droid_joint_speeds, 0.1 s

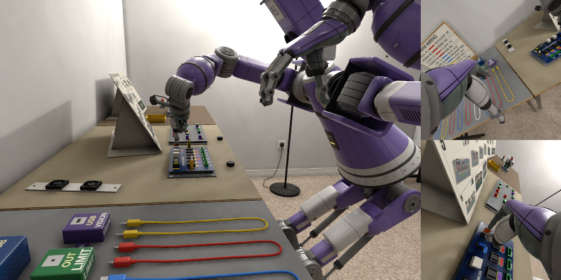R joints 143 7 -119 74 -83 104 -30, 576 -97 54, 0 -2 -100, -3 -100 2, 4, tips 14 35 123, 17 63 125, 7 45 66, -11 42 59. L joints 148 97 -61 127 100 -100 31, 348 367 260, 0 0 -100, -100 0 0, 96, tips 15 12 123, 21 -106 124, 4 -106 125, -13 -107 122. Torso joints 280. Base. Camera 567 865 317, -11 -96 -26, -99 11 1

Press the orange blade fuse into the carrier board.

[0.01, 0.00, 0.00, 0.00, 0.00, 0.00, -0.01, 0.94, -0.001, 0.008, 0.011, 0.000, 0.000, 0.000, 0.000, -0.008, 0.021, 0.005, -0.005, 0.020, 0.00, -0.01, 0.00, 0.00, 0.00, -0.01, 0.01, 0.00, 0.000, 0.000, 0.000, 0.000, 0.000, 0.000, 0.000, 0.000, 0.000, 0.000, 0.000, 0.000, 0.000, 0.000, 0.000, 0.00]
